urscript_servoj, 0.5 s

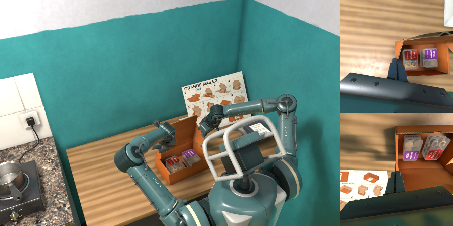R joints 134 36 -125 106 -80 62 51, 515 -160 188, 43 3 -90, -21 98 -7, 2. L joints 136 22 -127 102 -74 56 55, 519 87 192, 44 -5 -90, -24 -97 -6, 2. Torso joints 289. Base. Camera -547 582 1252, 72 -37 -58, -48 -88 -3
servoj([2.3388, 0.6306, -2.1865, 1.8581, -1.4034, 1.0784, 0.8830]) # right
rq_move(251) # right
servoj([2.3769, 0.3874, -2.2253, 1.7760, -1.2914, 0.9759, 0.9525]) # left
rq_move(251) # left
set_torso([0.289])
set_base([0.000, 0.000, 0.0000])

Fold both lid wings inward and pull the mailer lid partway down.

servoj([2.2931, 0.6073, -2.1904, 2.1742, -1.9553, 1.1115, 1.7749]) # right
rq_move(255) # right
servoj([2.3586, 0.3135, -2.2251, 2.0646, -1.8498, 1.0072, 1.9102]) # left
rq_move(255) # left
set_base([0.000, 0.000, -0.0001])
